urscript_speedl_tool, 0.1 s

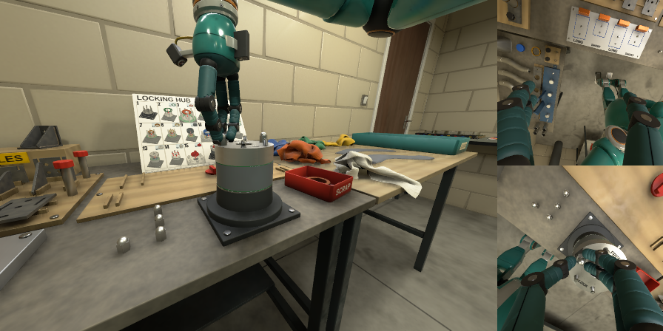R -45 17 272, 0 100 0, 26 0 97, 9, tips 0 -14 146, 12 11 146, -12 13 147. L -460 -244 -172, 0 100 0, 77 0 64, 126, tips 0 75 145, 12 -74 147, -12 -74 147. Base. Head -40 15. Camera 1019, 0 26 97, 100 0 0

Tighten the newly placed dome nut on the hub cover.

speedl(in_tool([0.000, 0.000, 0.000, 0.00, 0.01, -2.15]), a=5) # right
rq_move(210) # right
set_thumb([0.000, 0.000, 0.000]) # right
set_index([0.000, 0.000, 0.000]) # right
set_middle([0.000, 0.000, 0.000]) # right
speedl(in_tool([0.000, 0.000, 0.000, 0.00, 0.00, 0.00]), a=5) # left
rq_move(0) # left
set_thumb([0.000, 0.000, 0.000]) # left
set_index([0.000, 0.000, 0.000]) # left
set_middle([0.000, 0.000, 0.000]) # left
set_base([0.000, 0.000, 0.00])
set_head([0.00, 0.00])
